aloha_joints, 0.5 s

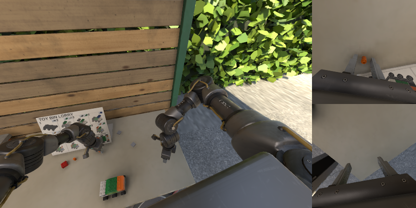R joints 81 20 -121 125 -66 -26 -43, 339 -169 151, 0 0 -100, 82 -58 0, 78. L joints 67 19 -113 52 -52 0 -84, 569 269 18, 0 0 -100, 53 85 0, 38. Torso joints 896. Base. Camera 127 -27 816, 68 -24 -70, -33 -94 0
[1.166, 0.333, -1.978, 0.906, -0.911, 0.004, -1.473, 0.34, 1.409, 0.357, -2.104, 2.182, -1.155, -0.458, -0.759, 0.71, 0.896, 0.000, 0.000, 0.000]

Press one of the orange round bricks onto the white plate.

[1.165, 0.332, -1.978, 0.904, -0.911, 0.006, -1.474, 0.06, 1.409, 0.357, -2.104, 2.181, -1.155, -0.458, -0.759, 0.71, 0.896, 0.000, 0.000, 0.000]
